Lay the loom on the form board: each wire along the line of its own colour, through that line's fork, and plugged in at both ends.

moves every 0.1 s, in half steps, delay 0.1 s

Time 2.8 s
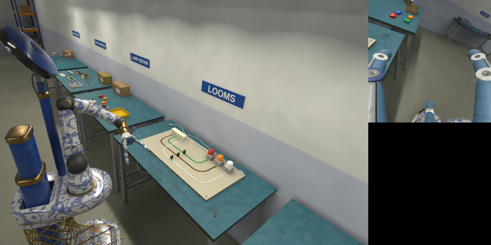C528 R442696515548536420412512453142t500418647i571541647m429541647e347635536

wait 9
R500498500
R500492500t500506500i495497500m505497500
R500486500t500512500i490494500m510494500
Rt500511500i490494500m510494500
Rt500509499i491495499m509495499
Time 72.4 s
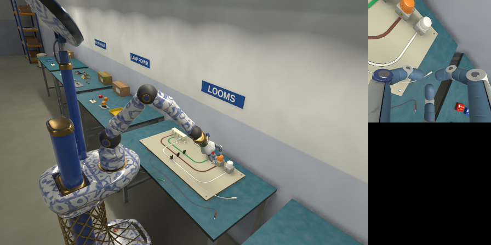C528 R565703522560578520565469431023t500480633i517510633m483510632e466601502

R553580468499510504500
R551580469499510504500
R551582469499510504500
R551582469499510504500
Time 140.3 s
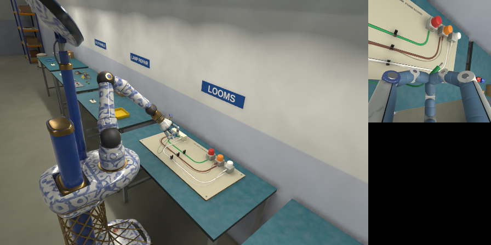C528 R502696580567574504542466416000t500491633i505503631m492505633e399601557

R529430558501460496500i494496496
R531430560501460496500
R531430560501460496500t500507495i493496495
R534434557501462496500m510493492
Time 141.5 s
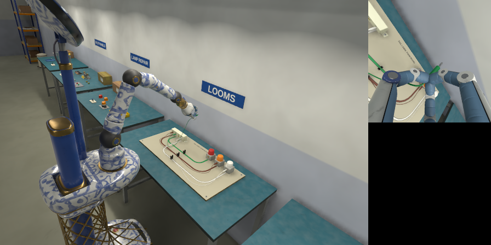C528 R537677606556570545582463456000t500491634i505503632m492505634e444594536

R557556486
R544548488
R533534490503500500500t500508494i492495494m511493491
R521522493i493496495m510493492
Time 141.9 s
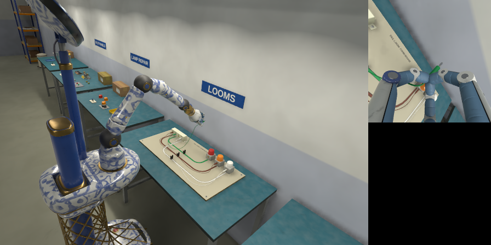C528 R547686604556570545582464456000t500491634i505503632m492505634e456600535

R511512494t500507495
R504506499
hold
hold
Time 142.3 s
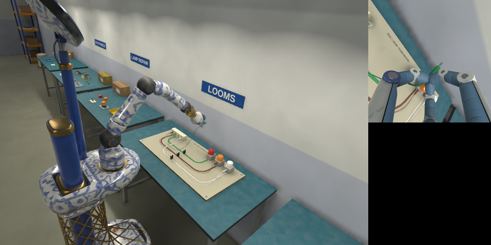C528 R549688603556569546582464455000t500491634i505503632m492505634e458601534

hold
hold
hold
R504506499
R510510499
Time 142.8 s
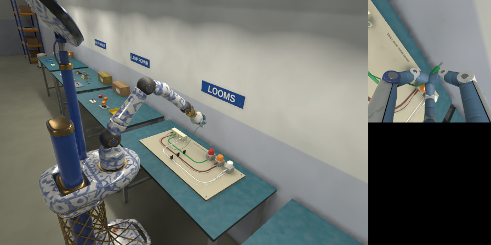C528 R549688603556569546582464455000t500491634i505503632m492505634e459601534

R514512500
R514512500
R514512500
R511512500
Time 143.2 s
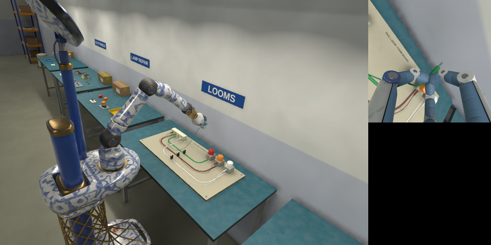C528 R551690603556569546582464455000t500491634i505503632m492505634e461603534

R510510501
R511510500
R513514496
R516520493500500503500
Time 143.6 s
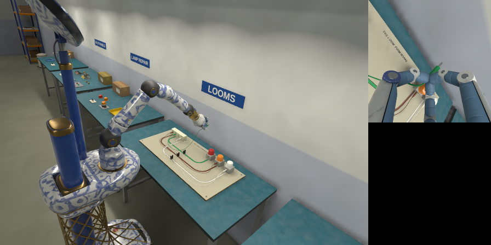C528 R554693603556569546582464455000t500491634i505503632m492505634e464606534

R517524492
R516526493
R516526493
R517526492
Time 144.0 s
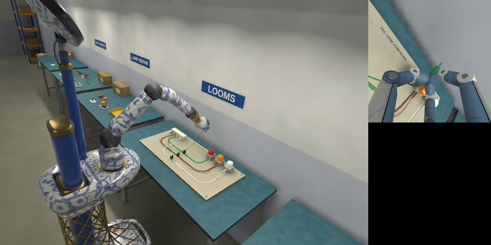C528 R557698602555570546582465456000t500491634i505503632m492505634e469609534

R517534483501500499500
R513546473
R502566462
R492580458
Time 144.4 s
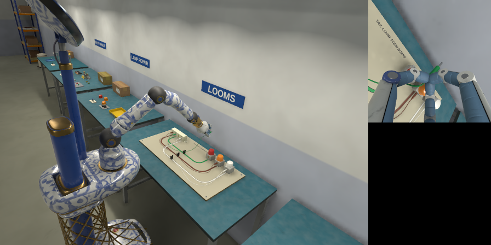C528 R560707597555570546582464455000t500491634i505503632m492505634e476614528

R476584456
R464582457
R455580457
R454578456
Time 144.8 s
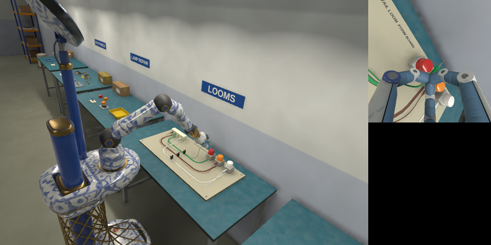C528 R556722589555570546582464455000t500491634i505503632m492505634e482620521

R456578453
R465578456
R486574474
R509564497
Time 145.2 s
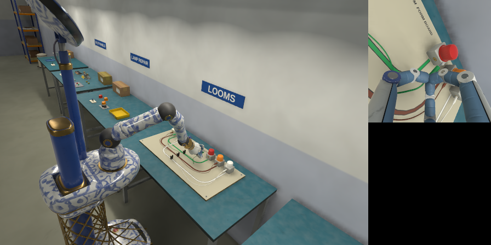C528 R547741579555570546582464455000t500491634i505503632m492505634e490631512

R520544511
R518526513
R511510509
hold
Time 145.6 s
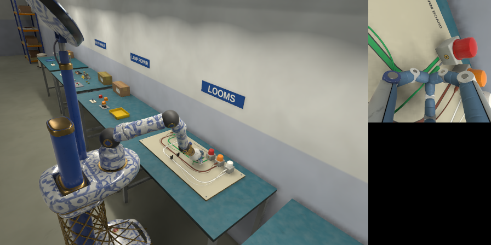C528 R550749581555570546582464455000t500491634i505503632m492505634e492638513

hold
hold
hold
hold
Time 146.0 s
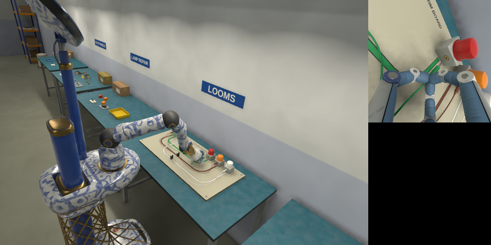C528 R551749581555570546582464455000t500491634i505503632m492505634e493638514

hold
hold
hold
R506500503
R511500509499498501500
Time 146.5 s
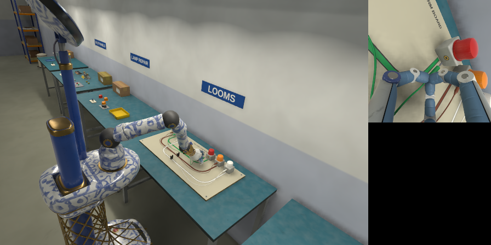C528 R551749581555570546582464455000t500491634i505503632m492505634e493638514

R514500511
R514500509
R513498507
R510500507
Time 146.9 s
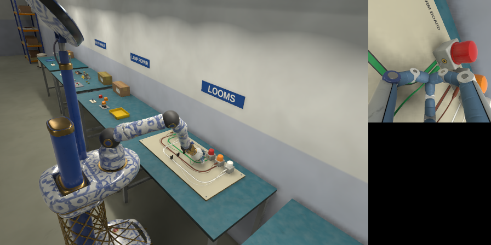C528 R554749583554570546583465456000t500491634i505503632m492505634e493639516

R507502504
R507504501
R508504500
R507506501
